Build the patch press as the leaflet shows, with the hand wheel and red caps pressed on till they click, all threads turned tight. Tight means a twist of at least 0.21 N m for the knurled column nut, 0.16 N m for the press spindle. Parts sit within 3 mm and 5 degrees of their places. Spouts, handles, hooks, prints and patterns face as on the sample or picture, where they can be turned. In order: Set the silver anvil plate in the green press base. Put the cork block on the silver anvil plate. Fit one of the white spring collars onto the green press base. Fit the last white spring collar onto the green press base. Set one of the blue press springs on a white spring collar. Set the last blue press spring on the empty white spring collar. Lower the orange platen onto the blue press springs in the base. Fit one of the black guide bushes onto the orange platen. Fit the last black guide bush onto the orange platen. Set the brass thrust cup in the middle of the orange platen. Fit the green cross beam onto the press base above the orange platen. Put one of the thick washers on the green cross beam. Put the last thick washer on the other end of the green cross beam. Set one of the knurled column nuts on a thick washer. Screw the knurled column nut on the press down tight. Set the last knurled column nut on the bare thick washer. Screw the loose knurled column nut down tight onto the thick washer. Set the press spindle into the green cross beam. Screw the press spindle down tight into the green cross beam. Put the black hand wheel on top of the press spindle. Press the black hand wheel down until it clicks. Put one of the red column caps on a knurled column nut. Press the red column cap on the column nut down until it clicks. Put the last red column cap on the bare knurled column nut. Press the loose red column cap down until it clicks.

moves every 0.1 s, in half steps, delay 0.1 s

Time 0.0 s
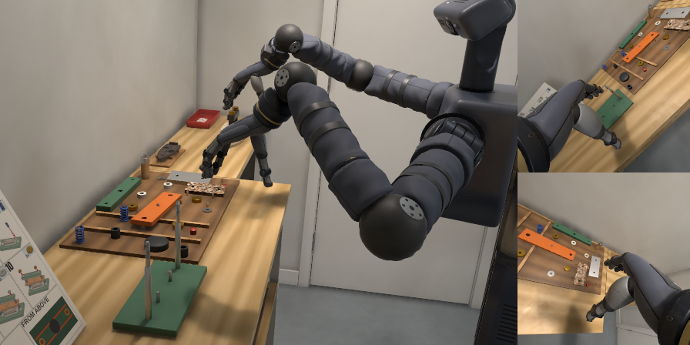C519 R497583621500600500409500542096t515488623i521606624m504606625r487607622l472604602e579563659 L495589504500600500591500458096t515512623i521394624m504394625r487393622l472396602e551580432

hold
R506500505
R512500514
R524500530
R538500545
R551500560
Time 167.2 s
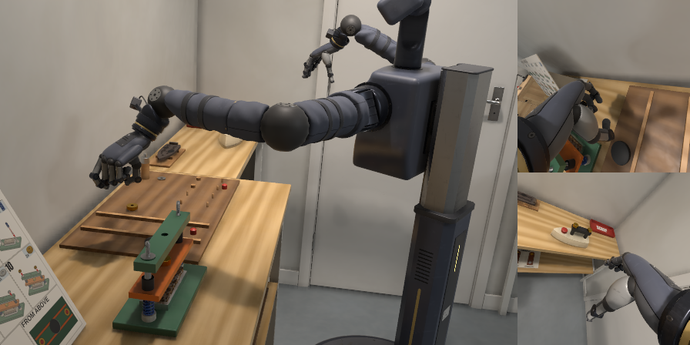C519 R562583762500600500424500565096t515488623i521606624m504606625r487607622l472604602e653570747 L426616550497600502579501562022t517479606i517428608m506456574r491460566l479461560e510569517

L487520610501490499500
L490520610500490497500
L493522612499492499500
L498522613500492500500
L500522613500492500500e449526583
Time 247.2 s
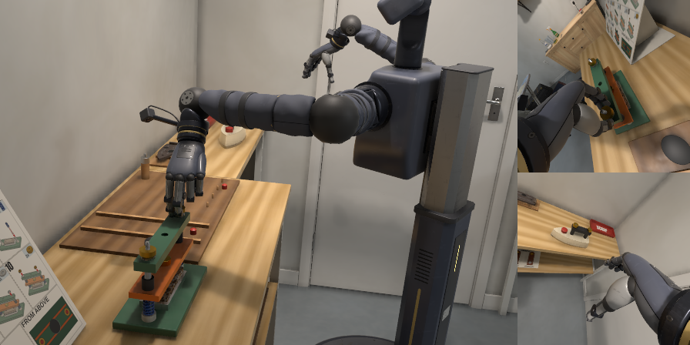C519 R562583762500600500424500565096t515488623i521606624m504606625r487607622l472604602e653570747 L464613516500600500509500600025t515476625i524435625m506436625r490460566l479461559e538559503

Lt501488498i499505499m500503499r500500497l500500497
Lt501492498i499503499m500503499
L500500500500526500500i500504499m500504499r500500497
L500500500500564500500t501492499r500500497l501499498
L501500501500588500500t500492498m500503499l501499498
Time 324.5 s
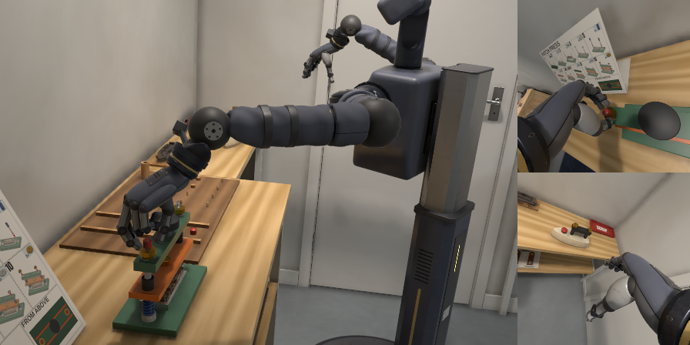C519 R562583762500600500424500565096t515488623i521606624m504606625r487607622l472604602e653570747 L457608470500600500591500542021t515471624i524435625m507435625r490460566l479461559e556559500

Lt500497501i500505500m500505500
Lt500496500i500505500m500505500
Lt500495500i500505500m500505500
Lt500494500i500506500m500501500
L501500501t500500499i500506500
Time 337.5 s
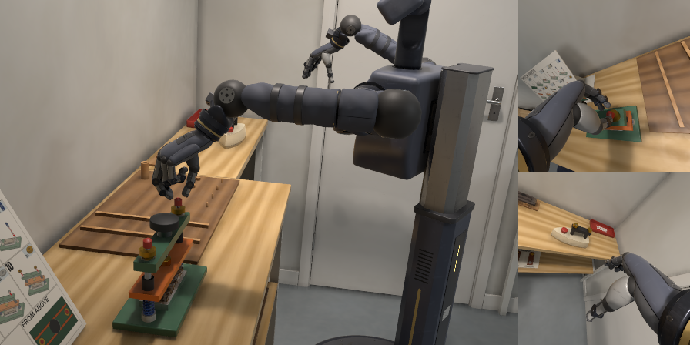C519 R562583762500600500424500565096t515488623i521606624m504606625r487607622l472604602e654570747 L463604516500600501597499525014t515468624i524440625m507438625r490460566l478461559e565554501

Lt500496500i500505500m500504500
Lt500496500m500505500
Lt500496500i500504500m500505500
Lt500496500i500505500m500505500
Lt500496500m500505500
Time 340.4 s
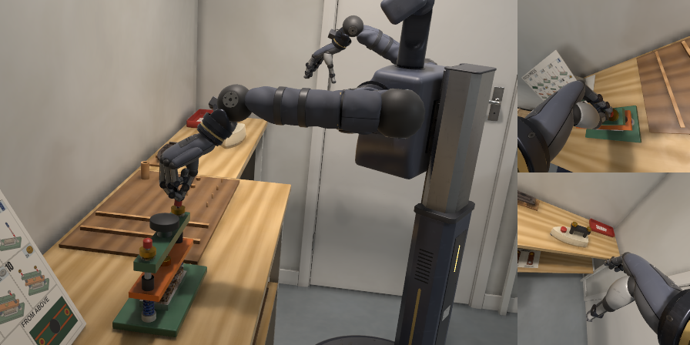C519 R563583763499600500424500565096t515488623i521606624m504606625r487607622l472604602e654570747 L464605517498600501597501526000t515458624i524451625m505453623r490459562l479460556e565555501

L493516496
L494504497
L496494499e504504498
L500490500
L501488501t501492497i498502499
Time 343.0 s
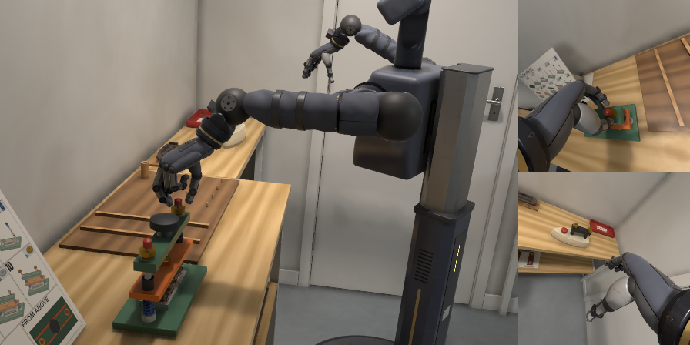C519 R562583762500600500424500565096t515488623i521606624m504606625r487607622l472604602e653570747 L464608517500600501597500525025t515473625i523433625m506433625r490460566l479461560e566555500

L500500500
hold
Lt500494500i500504500m500505500
hold
Lt500494500i500505500m500505500
Lt500494500i500505500m500505500
Lt500495500i500505500m500505500
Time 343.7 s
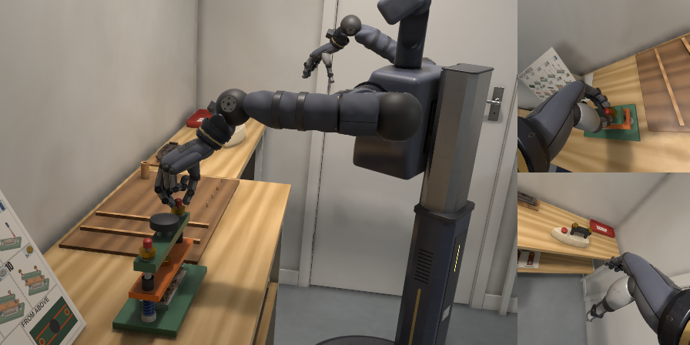C519 R562583762500600500424500565096t515488623i521606624m504606625r487607622l472604602e653570747 L464608516500600501597500525014t515467625i523438625m506438625r490460566l479461560e566555500

Lt500499500i500505500m500505500
Lt500497499i500501500m500501500
Lt501492497i500502499m500503498r500500499l500500499
Lr500500497l501500497
Lt501491498i499503499
Lm500504499r500500497
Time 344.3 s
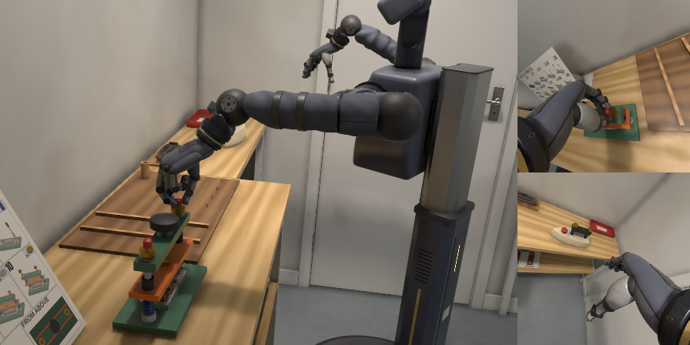C519 R562583762500600500424500565096t515488623i521606624m504606625r487607622l472604602e653570747 L465608516500600501597500525009t515465624i524441625m507441625r490460563l479461557e566555500

L500498500r500500497l500500497
L500496500
L500496500
L500496500m499504498r500499499l500499499
hold
L500496500
Lr499499499l500499499
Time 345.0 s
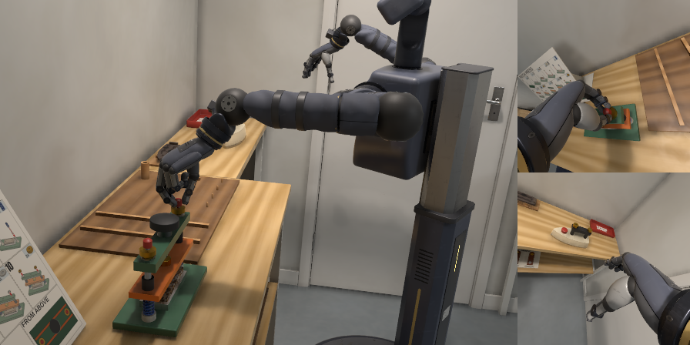C519 R562583762500600500424500565096t515488623i521606624m504606625r487607622l472604602e653570747 L464608516500600501597500525009t515465625i523440626m506441626r490459559l478459553e566555501

hold
Lt500496499i500502499m500502499
L500496500t500499500i500499500m500500501r501501501l500501501
L500494500t500501500i500498500m500498500
Lt500502500i500497500m500497500
L500494500t500504499i500496500m500496499
L500488500t500508499i500493500m500493500r500500501l501500501
L500472500t500515499i500486500m500486499r499500502l501501502
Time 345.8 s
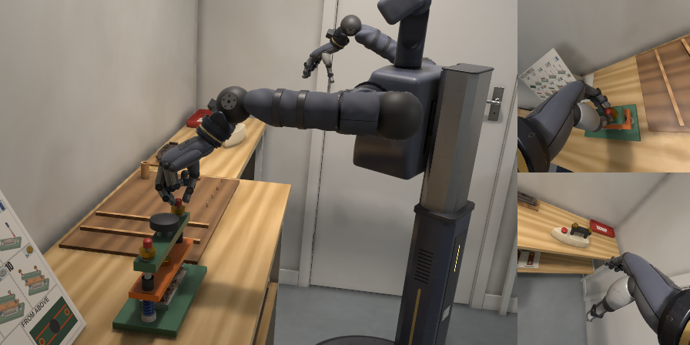C519 R562583762500600500424500565096t515488623i521606624m504606625r487607622l472604602e654570747 L464606516500600501597500525016t515469625i524437626m506438626r491460560l478460554e566555501

L500452500t500520500i500479500m500479500l500501504
L502436504t500524500i500475500m500475500r500500502
L503428511t500526500i500474500m500474500r500500502l500500502
L504430525t500524498i500481499m500476499r500500502l501500502
L505438539i500489498m500485499r500500502e489492501
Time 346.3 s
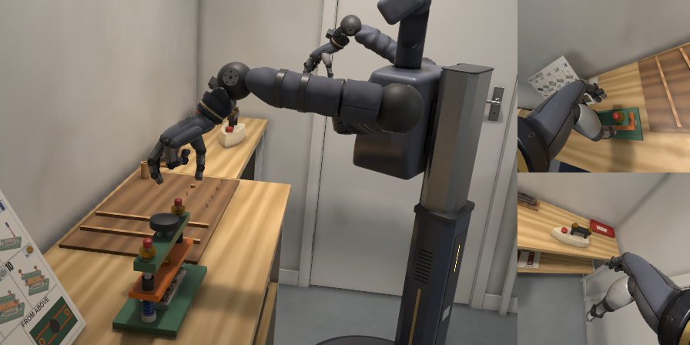C519 R562583762500600500424500565096t515488623i521606624m504606625r487607622l472604602e654570747 L465591518500600501597500526082t515501625i524402626m506405626r490460563l478461558e566550502

L505452545i500495498r500500502e483512495
L506464541e480516495
L506476529
L504484520
L502490510
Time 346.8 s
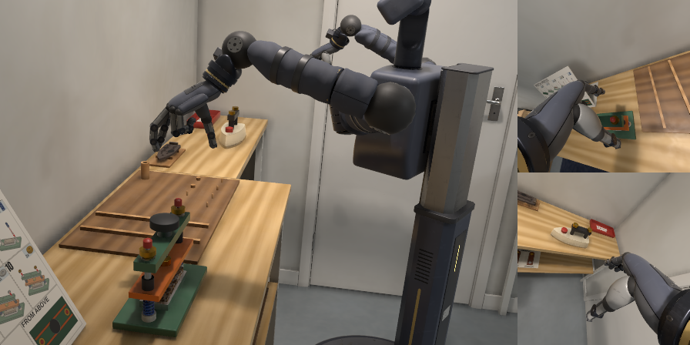C519 R562583762500600500424500565096t515488623i521606624m504606625r487607622l472604602e654570747 L466581527500600501597500525096t515512623i523399626m506394625r490460565l479461560e562552501

hold
L499500501
hold
hold
hold
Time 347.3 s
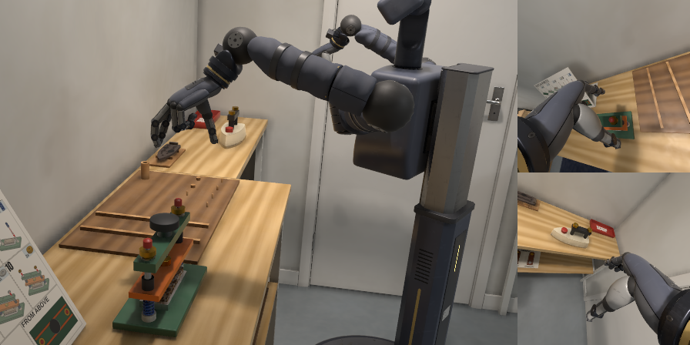C519 R562583762500600500424500565096t515488623i521606624m504606625r487607622l472604602e654570747 L466580529500600501597500525096t515512623i523399626m506394625r490460566l479461560e561551501

hold
hold
hold
hold
hold
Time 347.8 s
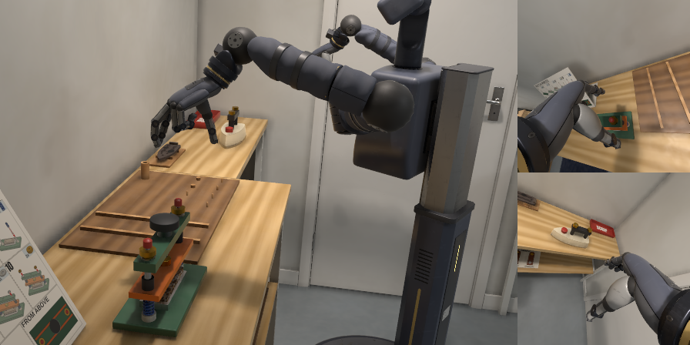C519 R562583762500600500424500565096t515488623i521606624m504606625r487607622l472604602e654570747 L466580529500600501597500525096t515512623i523399626m506394625r490460566l479461560e561551501

hold
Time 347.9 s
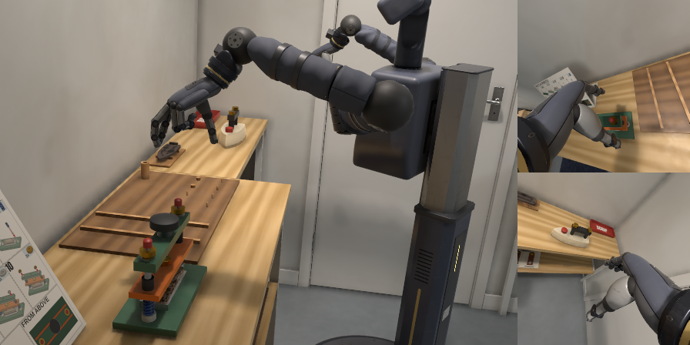C519 R562583762500600500424500565096t515488623i521606624m504606625r487607622l472604602e654570747 L466580529500600501597500525096t515512623i523399626m506394625r490460566l479461560e561551501

hold
hold
hold
hold
hold
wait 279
done
